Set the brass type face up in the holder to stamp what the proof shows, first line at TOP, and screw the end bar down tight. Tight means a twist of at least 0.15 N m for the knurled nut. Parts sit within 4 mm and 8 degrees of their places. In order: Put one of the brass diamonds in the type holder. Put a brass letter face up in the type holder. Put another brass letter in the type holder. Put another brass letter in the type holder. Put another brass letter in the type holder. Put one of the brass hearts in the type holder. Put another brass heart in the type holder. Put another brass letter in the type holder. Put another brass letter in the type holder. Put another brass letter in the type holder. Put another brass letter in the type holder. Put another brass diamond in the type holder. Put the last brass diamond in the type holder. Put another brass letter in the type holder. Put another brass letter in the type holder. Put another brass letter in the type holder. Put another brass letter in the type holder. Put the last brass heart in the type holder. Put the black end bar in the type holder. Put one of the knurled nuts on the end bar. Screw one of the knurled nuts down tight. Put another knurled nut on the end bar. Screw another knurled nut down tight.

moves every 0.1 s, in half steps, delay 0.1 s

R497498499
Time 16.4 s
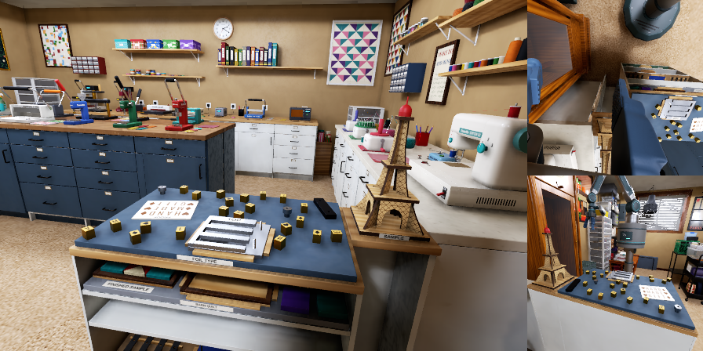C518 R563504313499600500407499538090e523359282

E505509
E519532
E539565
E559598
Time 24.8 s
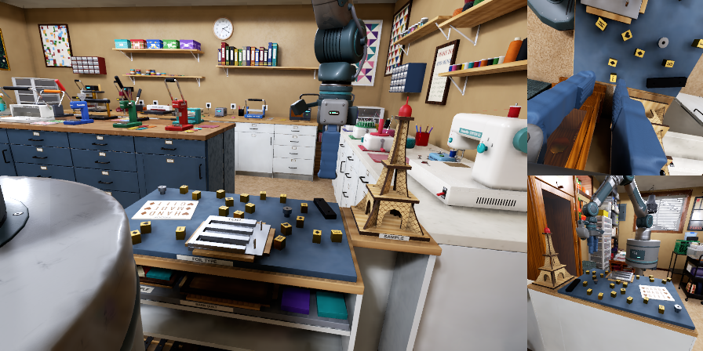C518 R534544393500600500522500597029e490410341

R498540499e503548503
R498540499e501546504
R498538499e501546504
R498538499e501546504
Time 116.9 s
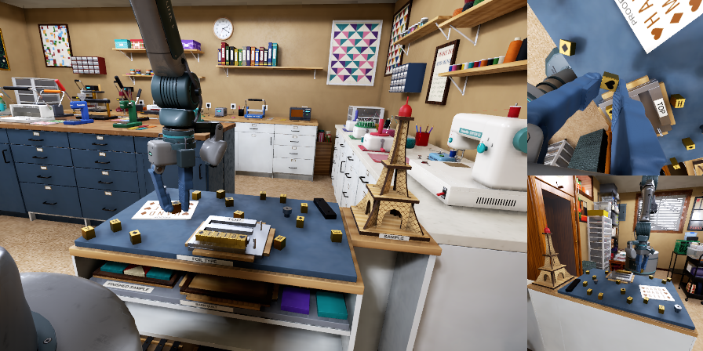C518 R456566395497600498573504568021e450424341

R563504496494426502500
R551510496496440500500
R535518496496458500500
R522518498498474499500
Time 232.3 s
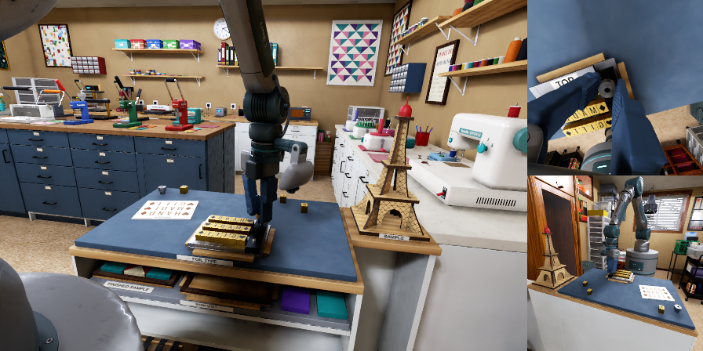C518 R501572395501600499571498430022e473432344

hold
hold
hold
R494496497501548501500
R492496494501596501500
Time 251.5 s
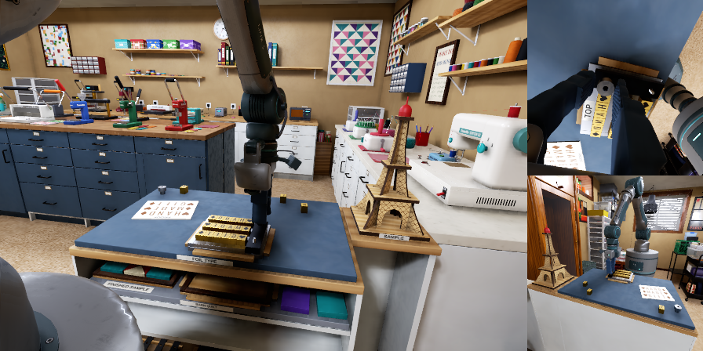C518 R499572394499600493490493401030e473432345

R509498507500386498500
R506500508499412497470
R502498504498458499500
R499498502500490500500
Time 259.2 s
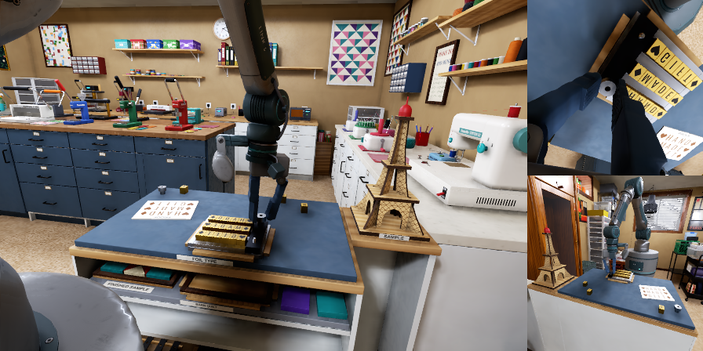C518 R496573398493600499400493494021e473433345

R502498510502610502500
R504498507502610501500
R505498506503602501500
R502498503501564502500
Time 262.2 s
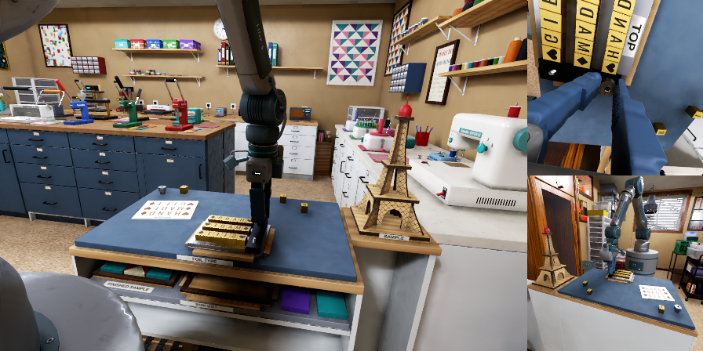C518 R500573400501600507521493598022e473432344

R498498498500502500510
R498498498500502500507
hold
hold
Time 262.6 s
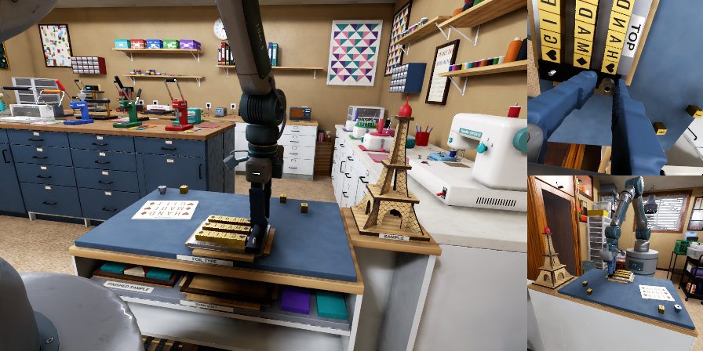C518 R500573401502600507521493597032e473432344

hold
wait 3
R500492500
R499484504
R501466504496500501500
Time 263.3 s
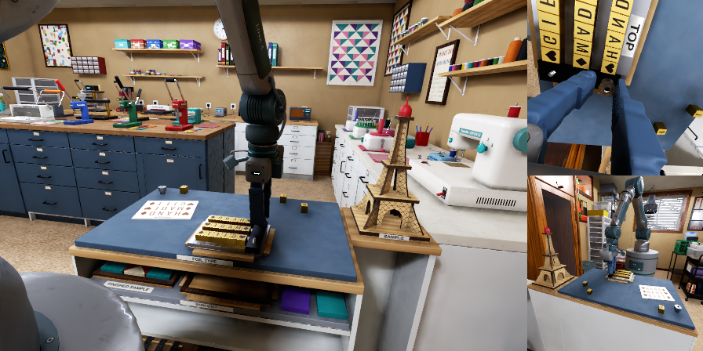C518 R500573401501600507522493597029e473432344

R497454503494498501503
R476464513494484501500
R451484529498468500500
R423496548498448500500
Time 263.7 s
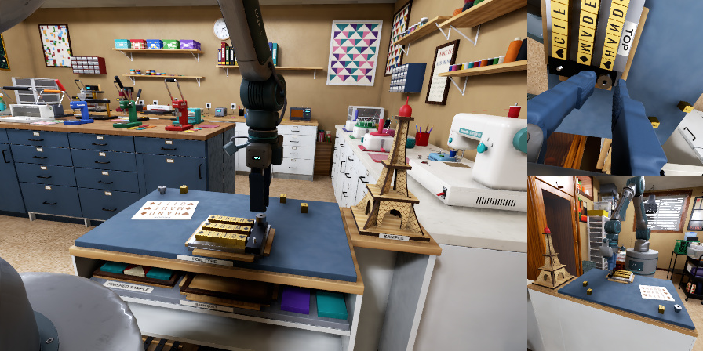C518 R498565402500600504517496598030e470429343

R402496560498432498500
R392496567500424498500
R391496567500424500500
R392496568499424502500
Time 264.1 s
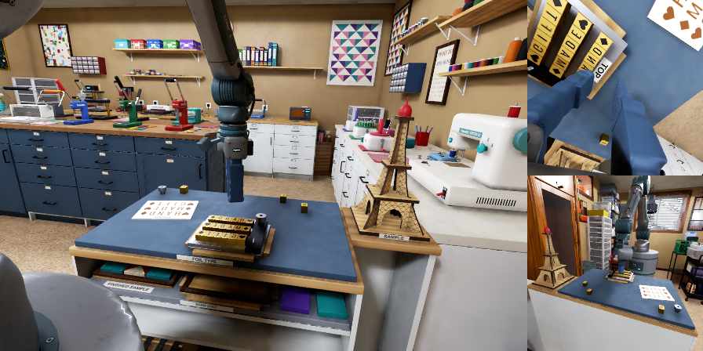C518 R479565415500600502471498596032e460432349

R392496567499424502500
R393498566500424500500
R394496567500424500500
R394496567500424500500
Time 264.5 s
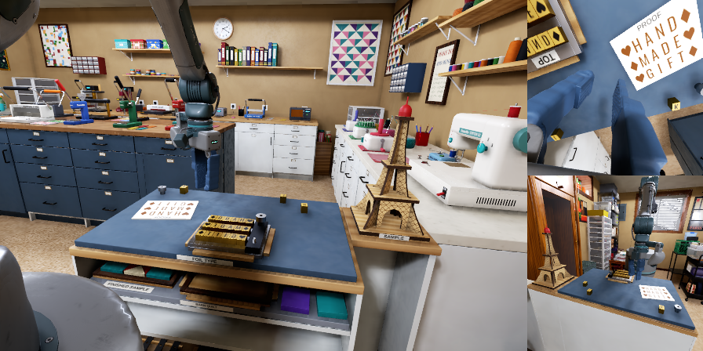C518 R456565429499600501424499565032e449437357

R394498567500424500500
R394504567501424502500
R398510565502428501500
R411516557502436500500
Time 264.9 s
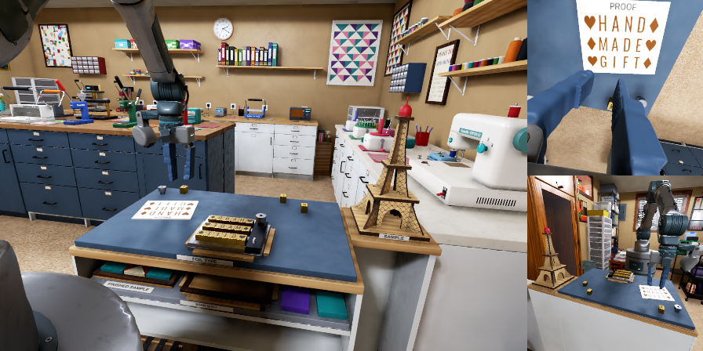C518 R433565444500600499401500513032e437447365

R428520544502448500500
R450526531502464500500
R469526520502476500500
R485514509
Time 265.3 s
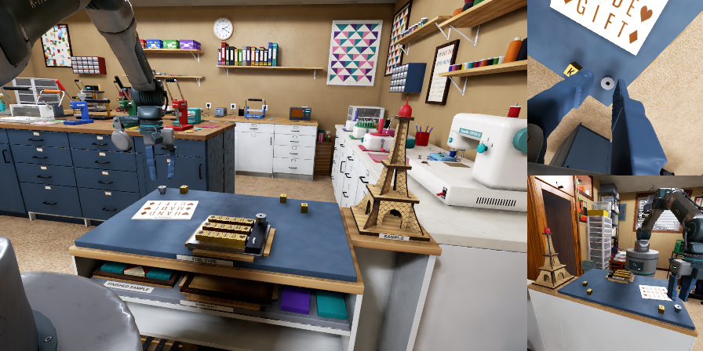C518 R417570455501600500403500474032e428459372

hold
R503496497
hold
hold
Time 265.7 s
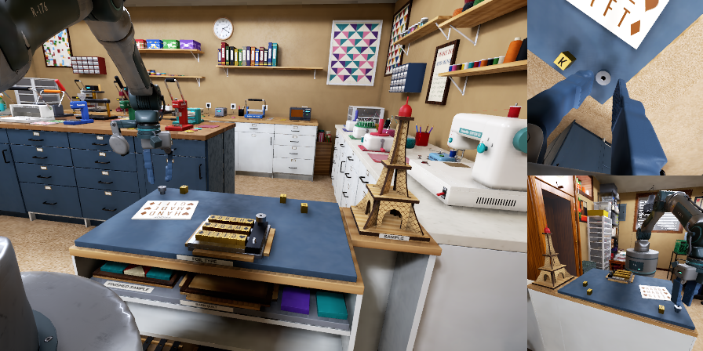C518 R415572456500600500405500469032e427461373

hold
hold
R503494497
hold
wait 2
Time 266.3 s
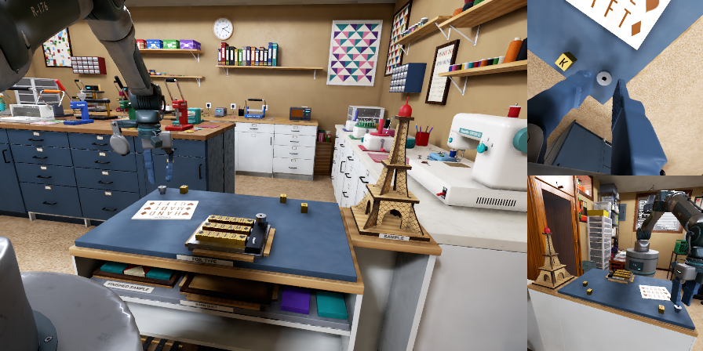C518 R415572456500600500405500469032e428461373

R504502495
R508506494500498500500
R508508496
R503510497
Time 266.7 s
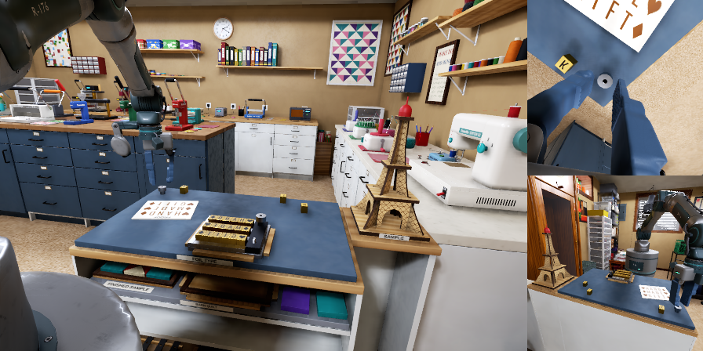C518 R416574456500600500405500469032e428461373

R499522497
R501532498500500500497
R504526499
R507508498
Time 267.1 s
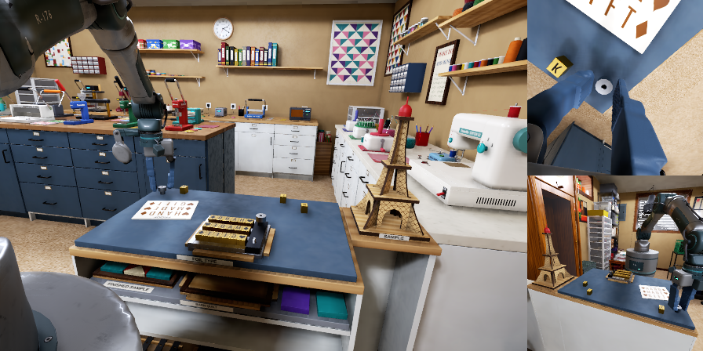C518 R416579456500600500405500469031e428464375

R505498497
hold
R501498498500500500471
hold
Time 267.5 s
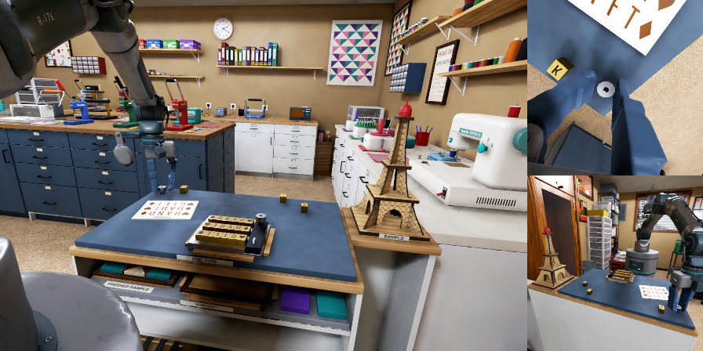C518 R417580456500600500405500469024e428465375

hold
hold
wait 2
R501488496
R501478496
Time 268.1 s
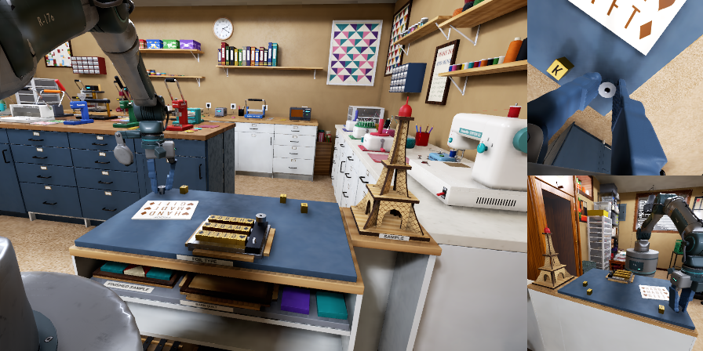C518 R417580456500600500405500469022e428465375

R501458498
R504444495500498500500
R520434479500488500500
R541436459500474500500
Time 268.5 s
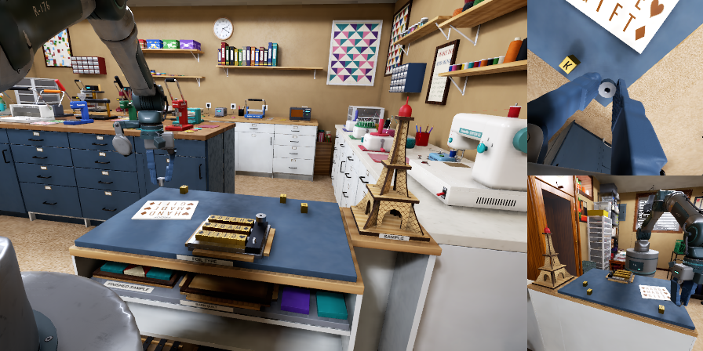C518 R417571455500600500406500467022e429461373

R567442435499456502500
R584454417498442499500
R590468408498438499500
R590480407498436499500
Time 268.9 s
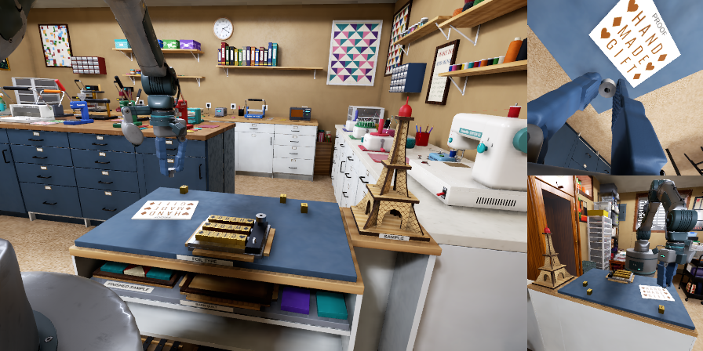C518 R432560441500600501423500437022e436444363

R591490410499436499500
R592496411499436498500
R593498409497436499500
R593498408496436497500
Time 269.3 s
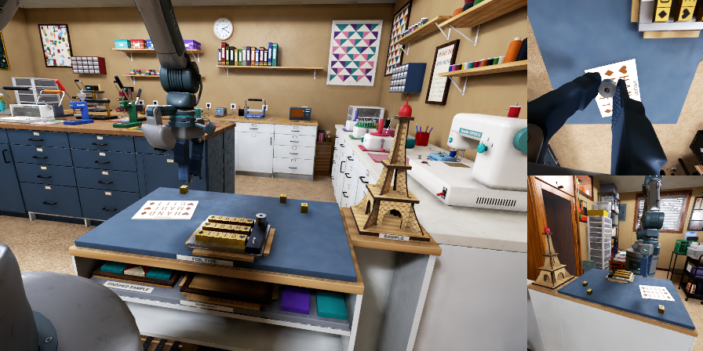C518 R451559422499600500460500408022e445432352

R592498409499436496500
R592498409500436498500
R590500408498436498500
R591502409498438498500
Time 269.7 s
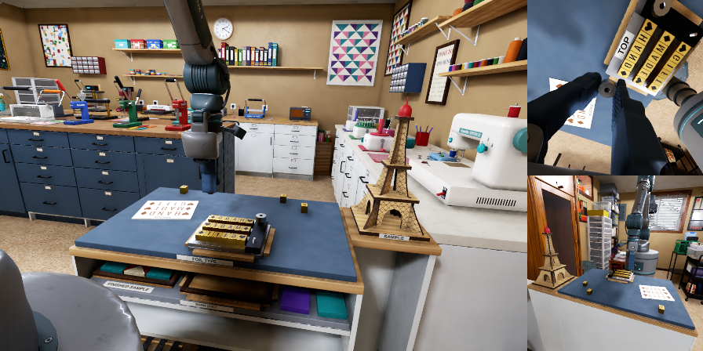C518 R471559403499600500507500400022e454424341

R590510409498438498500
R590516411499438498500
R578520423499444497500
R563522438499454497500
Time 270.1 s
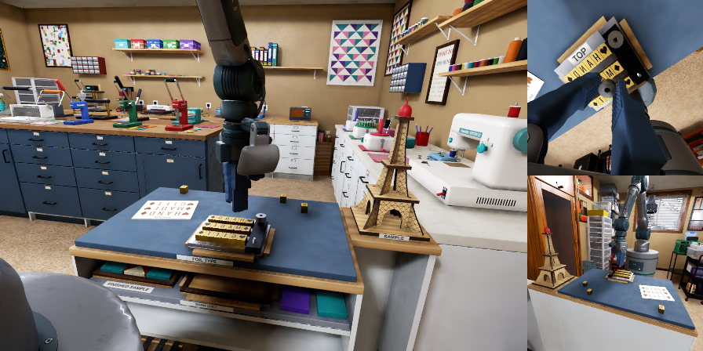C518 R489562384499600500551500414022e464421333

R544526457498468496500
R529528472500480497500
R514518486498490499500
hold
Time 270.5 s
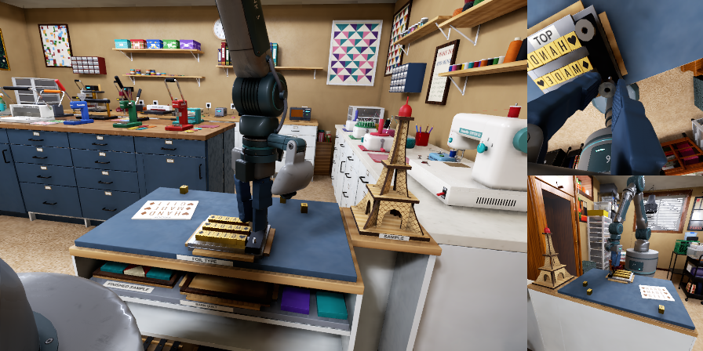C518 R498567376500600499568499426022e470422332

hold
hold
hold
hold
R494498500
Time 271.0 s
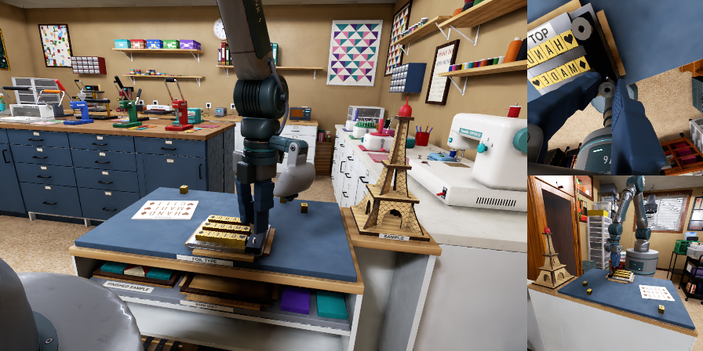C518 R498568376501600499568499427022e471423332

hold
hold
hold
R500504497
R500510497
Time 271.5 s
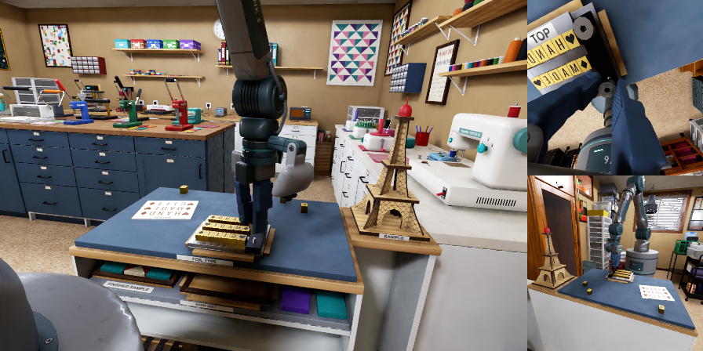C518 R498568376501600499568499427022e471423332

R500514497
R499512499
R499512499
R499512499
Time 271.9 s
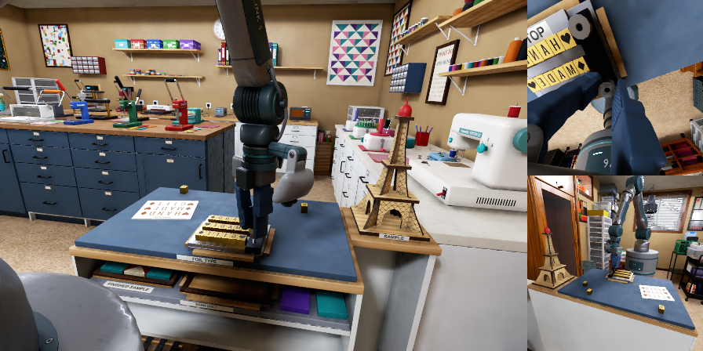C518 R498571376501600499568499427022e472424334

hold
R499500499
hold
hold
R496498496503550500500
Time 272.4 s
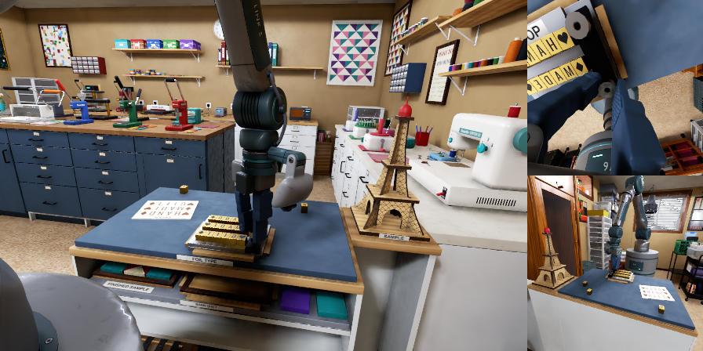C518 R498573376501600498568498427022e473425335

R491498495503598500500
R489498495502616501500
R488498497501616503500
R488498500502618502500
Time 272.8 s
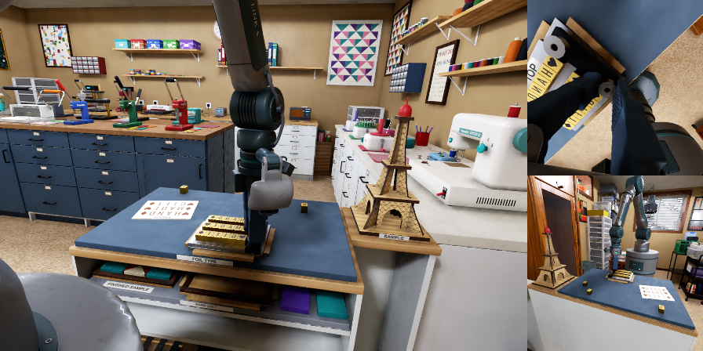C518 R497573375501600499518499402022e472425335

R488498502502618502500
R491498504502618501500
R492498506503618501500
R494498508501618502500
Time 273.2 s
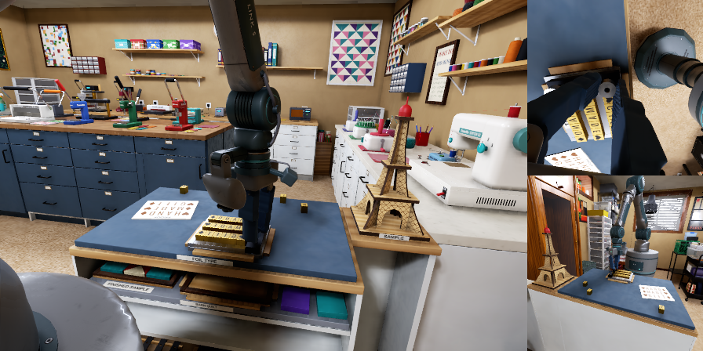C518 R494573376499600499436498423022e471425335

R495498509503618502500
R498498510504618502500
R502498509502618500500
R504498508502618500500
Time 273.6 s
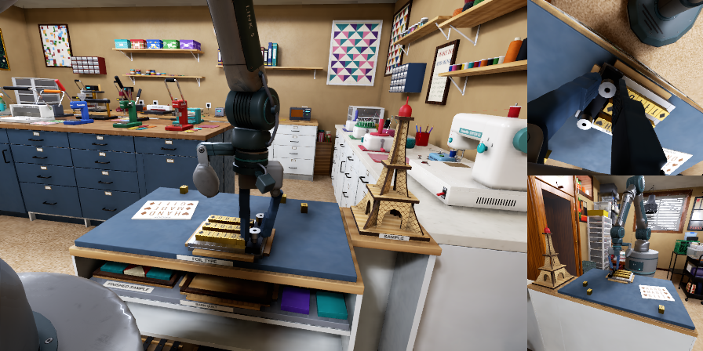C518 R493573378498600500400498500022e471425336

R506498507502618500500
R507498506501618502500
R508498504501618502500
R512498502502618501500
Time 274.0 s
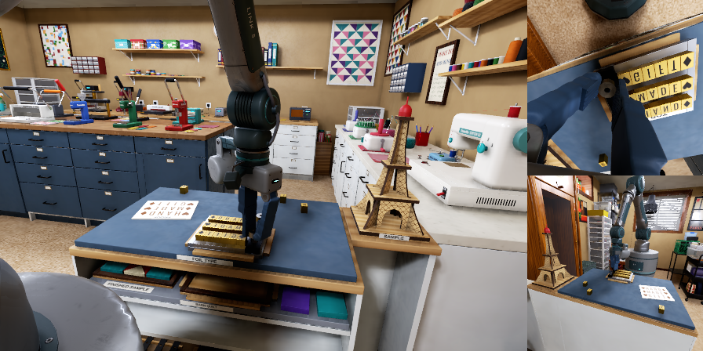C518 R494573380499600501436499577021e471426337

R512498499502618501500
R511498497502616501500
R510498494500616500500
R511498492500618500500
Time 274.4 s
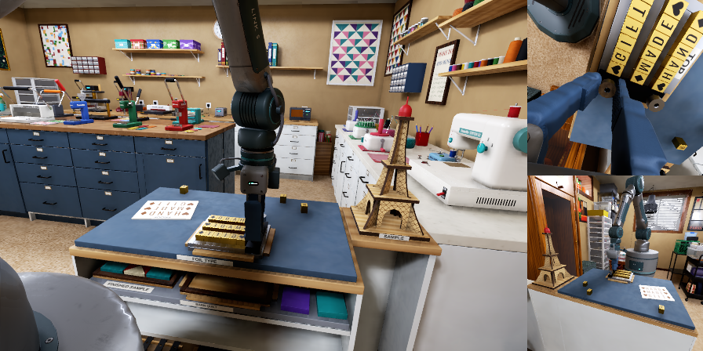C518 R497573381499600501518499598021e472426337

R509498490500618500500
R506498488500618500500
R504498487500618500500
R501498487500618500500
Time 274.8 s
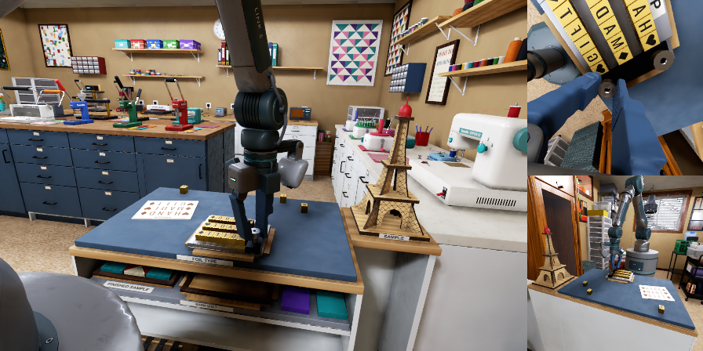C518 R499573379501600501587499549022e473426336

R500498487500610500500
R499498492500570502500
hold
hold
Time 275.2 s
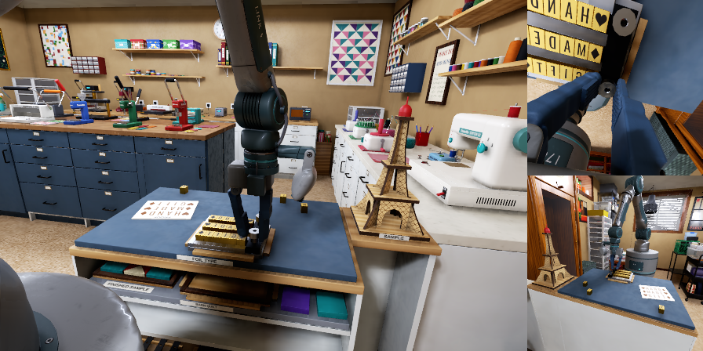C518 R499573377501600500598499478022e473426336

R500498498
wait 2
R500498498500500500510
R500498498500500500507
hold
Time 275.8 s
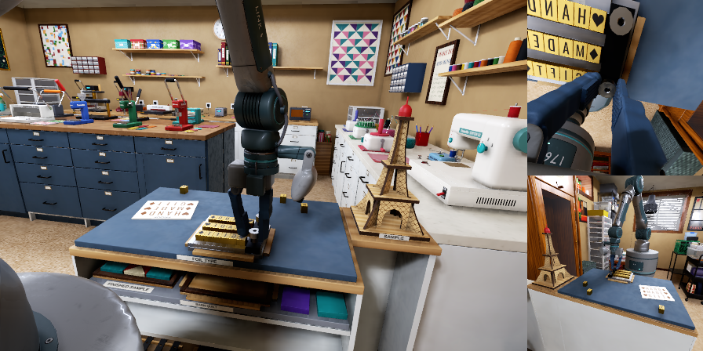C518 R499573377501600500597499477022e473426336

hold
hold
hold
R500496502501476496500
R504492507500430490500
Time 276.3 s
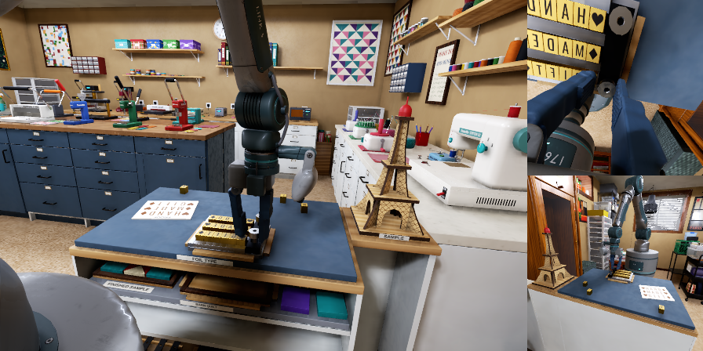C518 R499573377501600500597499477029e473426336

R504492510500398488500
R498494512500388494500
R494498511500386498500
R491498511501386498500
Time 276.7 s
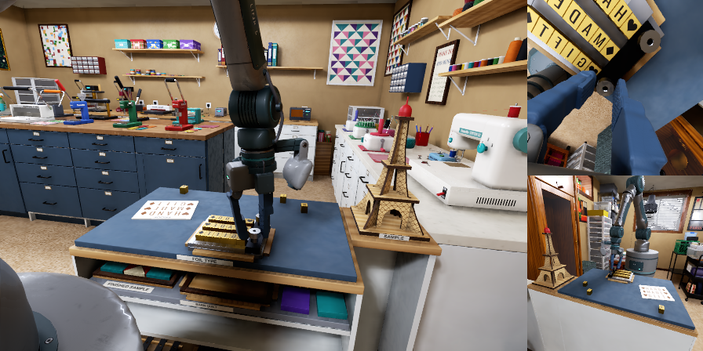C518 R500572379506600503591493540029e472425336

R487498508500386500500
R486496505500386500500
R485498502500386500500
R483498499500386500500
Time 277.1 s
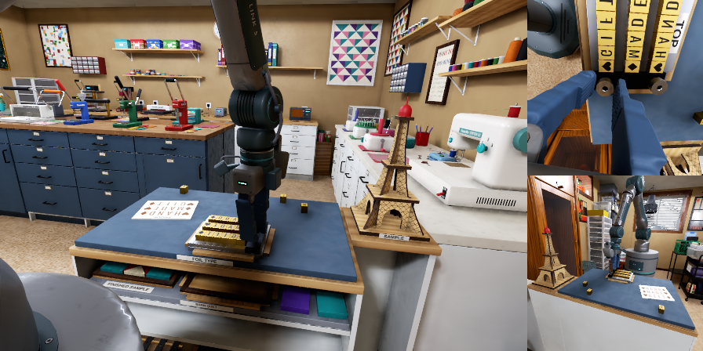C518 R497572381502600506530493595029e472425335

R484498498500386500500
R485498494500386500500
R487498489500386500500
R489498487500386500500
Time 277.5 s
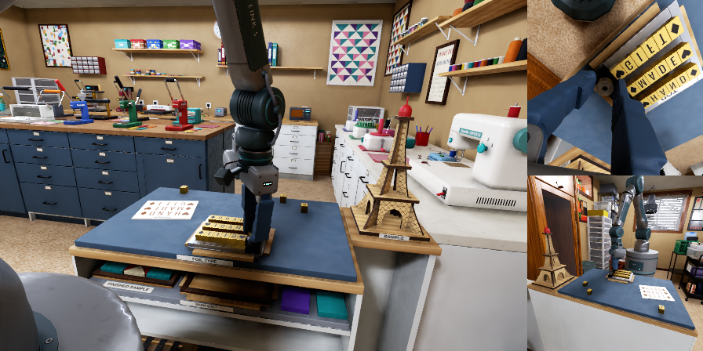C518 R494572381496600506449493586029e472425335

R491498486500386500500
R494498485500386500500
R497498484499386498500
R499498484500386498500
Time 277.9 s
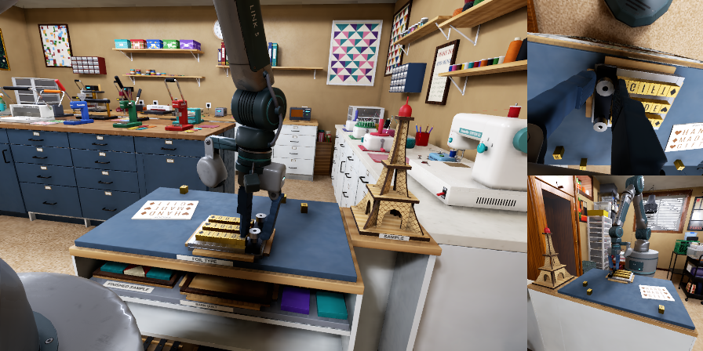C518 R492572378493600502402493518029e472425335

R502498484500386500500
R506498485498386500500
R509498486499388497500
R510498490500388497500
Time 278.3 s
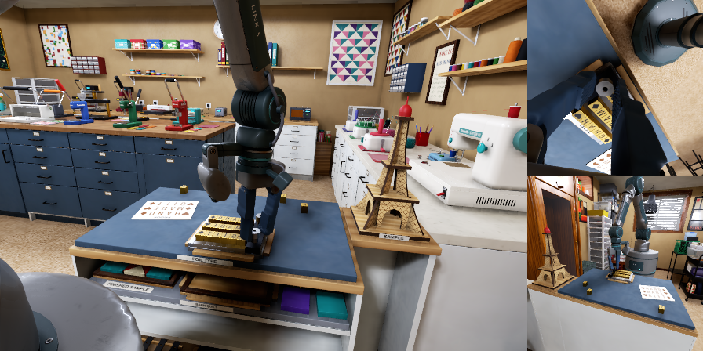C518 R493572375494600496421493439029e472425336

R512496493499386498500
R513496495500386500500
R512498499500386500500
R510500505500386498500
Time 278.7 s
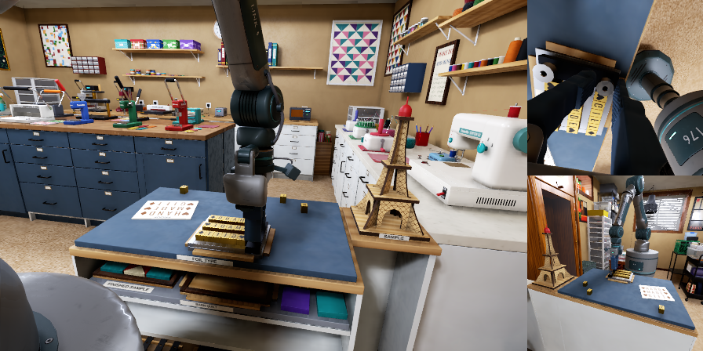C518 R496572374499600493494493400029e472425336

R507500507500412498471
R503498503501458498500
R500498500500490500500
hold
